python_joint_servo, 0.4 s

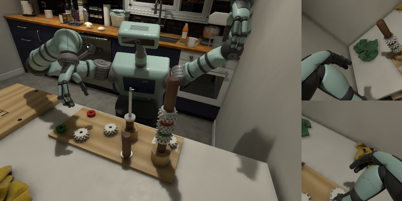R joints 111 75 -42 110 118 -109 119, 574 -153 1050, 10 43 -90, 97 -23 0, 63, tips 13 3 105, 18 78 106, 4 79 105. L joints 165 76 -77 67 160 -152 91, 493 306 1259, 0 0 -100, -100 0 0, 81, tips 13 10 103, 18 -89 104, 3 -90 105. Torso joints 73. Base. Camera 1020 103 1360, -84 -2 -54, -8 99 8
right.servo_j([1.938, 1.301, -0.727, 1.922, 2.057, -1.905, 2.085])
right.gripper.move(0.063)
right.move_thumb(0.013, 0.003, 0.105)
right.move_index(0.018, 0.078, 0.106)
right.move_middle(0.004, 0.079, 0.105)
left.servo_j([2.882, 1.333, -1.349, 1.169, 2.796, -2.660, 1.585])
left.gripper.move(0.081)
left.move_thumb(0.013, 0.010, 0.103)
left.move_index(0.018, -0.089, 0.104)
left.move_middle(0.003, -0.090, 0.105)
torso.move(0.073)
base.move(0.000, 0.000, 0.000)

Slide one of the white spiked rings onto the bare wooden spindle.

right.servo_j([1.709, 1.307, -0.731, 2.053, 1.797, -1.774, 2.166])
right.gripper.move(0.070)
right.move_thumb(0.013, -0.002, 0.104)
right.move_index(0.018, 0.081, 0.105)
right.move_middle(0.004, 0.080, 0.105)
left.servo_j([2.887, 1.332, -1.351, 1.166, 2.800, -2.664, 1.587])
